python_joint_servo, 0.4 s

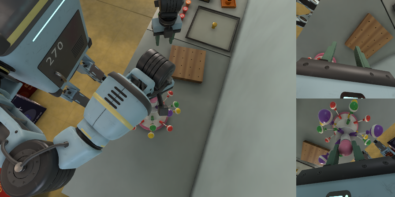R joints 111 20 -91 91 97 -91 -69, 476 -58 1073, -1 0 -100, -64 -77 1, 34. L joints 107 51 -96 115 91 -86 6, 417 231 1011, -1 0 -100, 85 53 -1, 50. Torso joints 490. Base. Camera 532 -232 1609, -13 29 -95, 93 37 -1
right.servo_j([1.941, 0.349, -1.593, 1.583, 1.693, -1.594, -1.211])
right.gripper.move(0.034)
left.servo_j([1.867, 0.898, -1.674, 2.016, 1.581, -1.502, 0.106])
left.gripper.move(0.050)
torso.move(0.490)
base.move(0.000, 0.000, 0.000)

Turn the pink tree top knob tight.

right.servo_j([1.956, 0.346, -1.621, 1.579, 1.707, -1.572, -0.298])
right.gripper.move(0.030)
left.servo_j([1.865, 0.897, -1.676, 2.013, 1.580, -1.500, 0.104])
